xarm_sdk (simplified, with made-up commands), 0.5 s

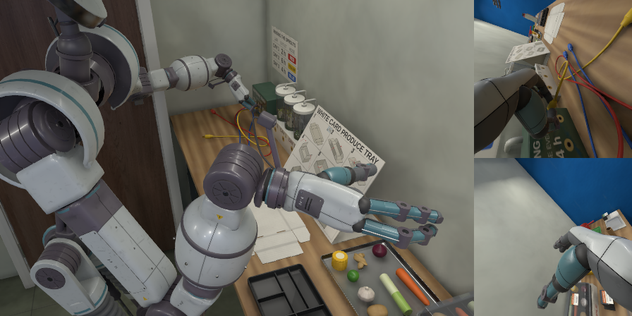R 665 -403 1324, 91 35 -21, 35 -93 -2, 119, tips 21 -14 152, 30 130 154, 6 130 155. L 472 845 889, 59 13 -80, -24 97 -3, 4, tips 24 -40 133, 27 -73 135, 9 -56 78. Base. Camera 446 -931 1730, -3 85 -53, 100 0 -6
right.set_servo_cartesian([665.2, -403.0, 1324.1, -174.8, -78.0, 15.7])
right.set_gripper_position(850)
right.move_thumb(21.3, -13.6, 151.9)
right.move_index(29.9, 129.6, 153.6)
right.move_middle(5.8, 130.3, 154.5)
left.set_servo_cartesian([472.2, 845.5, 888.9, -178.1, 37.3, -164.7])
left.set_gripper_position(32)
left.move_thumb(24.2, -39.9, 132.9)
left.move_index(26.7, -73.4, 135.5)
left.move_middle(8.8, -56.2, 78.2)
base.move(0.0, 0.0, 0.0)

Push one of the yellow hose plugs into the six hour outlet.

right.set_servo_cartesian([665.6, -402.7, 1324.0, -174.8, -78.0, 15.7])
right.move_thumb(21.2, -13.5, 151.9)
right.move_index(30.0, 129.5, 153.6)
right.move_middle(5.7, 130.2, 154.5)
left.set_servo_cartesian([497.9, 853.8, 841.8, -177.9, 38.6, -164.6])
left.set_gripper_position(0)
left.move_thumb(26.2, -54.9, 126.9)
left.move_index(29.7, -58.4, 126.5)
left.move_middle(8.8, -56.2, 78.4)
